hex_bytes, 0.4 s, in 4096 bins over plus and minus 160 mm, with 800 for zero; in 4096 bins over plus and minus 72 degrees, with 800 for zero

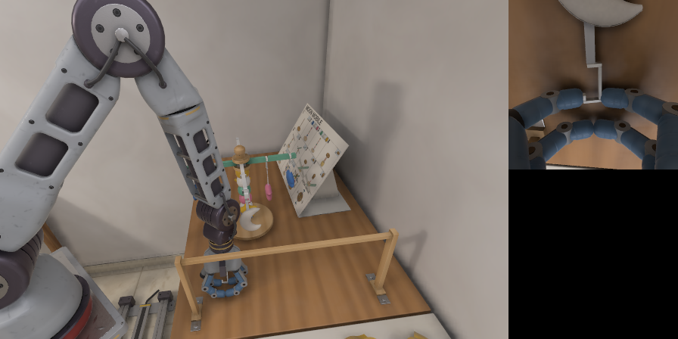R -126 631 408, -6 99 -15, 99 7 13, 15, tips 18 -16 131, 18 15 130, -18 7 131, -18 -7 130. Base. Camera 1382, -4 53 85, 100 8 0

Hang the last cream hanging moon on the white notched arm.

7F17F8795800800800E60800800800800800800800800800800800800800800800
